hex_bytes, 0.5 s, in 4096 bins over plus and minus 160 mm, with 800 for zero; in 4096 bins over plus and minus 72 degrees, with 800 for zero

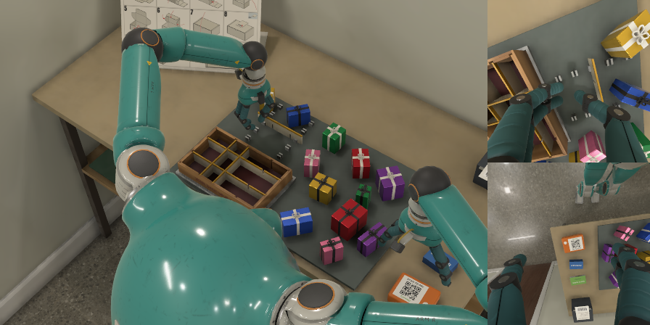R 259 1341 844, -1 100 0, -72 0 70, 126, tips 0 -75 146, 12 74 147, -12 74 147. L -65 1537 1416, -2 100 1, 87 2 49, 16, tips 0 17 145, 12 -16 147, -12 -16 146. Base. Camera 1620, -5 77 64, 100 6 0

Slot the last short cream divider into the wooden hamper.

800800800800800800000800800800800800800800800800930A128657FA7E35E6E06800800800800800800800800800800800800
